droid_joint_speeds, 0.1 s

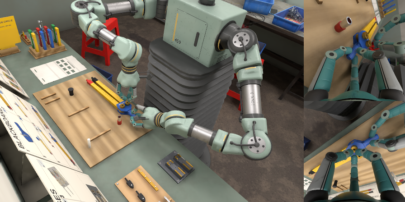R joints 88 24 -103 127 -129 97 -133, 351 -66 878, 0 0 -100, 88 47 0, 7, tips 0 -12 146, 10 5 147, -10 5 147. L joints 42 46 -77 120 -115 33 -36, 363 3 830, 9 -86 -50, 5 -49 87, 14, tips 0 15 147, 14 -7 147, -14 -7 147. Torso joints 361. Base. Camera 855 556 1586, -54 -51 -67, -74 66 10

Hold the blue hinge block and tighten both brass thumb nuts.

[0.00, -0.02, -0.04, 0.03, -0.05, 0.00, 0.04, 0.95, 0.000, 0.000, 0.000, 0.000, 0.000, 0.000, 0.000, 0.000, 0.000, 0.00, 0.00, 0.00, 0.00, 0.01, 0.00, -0.01, 0.81, 0.000, 0.000, 0.000, 0.000, 0.000, 0.000, 0.000, 0.000, 0.000, 0.000, 0.000, 0.000, 0.00]
